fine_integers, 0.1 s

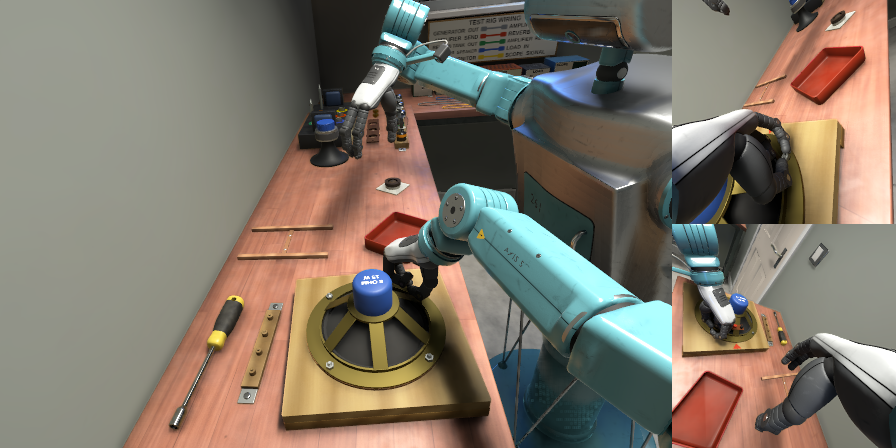R 458 -136 1063, 0 0 -100, 83 56 0, 81, tips 15 -1 124, 21 94 126, 4 95 126. L 448 82 877, 0 0 -100, -65 76 0, 0, tips 11 -38 106, 25 -55 108, 6 -44 75. Base. Camera 575 529 1310, -3 -85 -53, -99 10 -10
45849,-13609,106279,14741,27732,-20,8074,1460,-126,12424,2102,9419,12552,431,9478,12554,44826,8206,87737,10826,-29471,-43,0,1123,-3816,10575,2464,-5454,10801,639,-4391,7499,0,0,0

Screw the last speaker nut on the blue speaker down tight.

45859,-13602,106280,14741,27733,-20,8092,1473,-161,12434,2104,9458,12556,436,9558,12550,44841,8204,87677,10820,-29469,-33,0,828,-3603,10572,2830,-5812,10797,635,-4393,7467,3,0,0
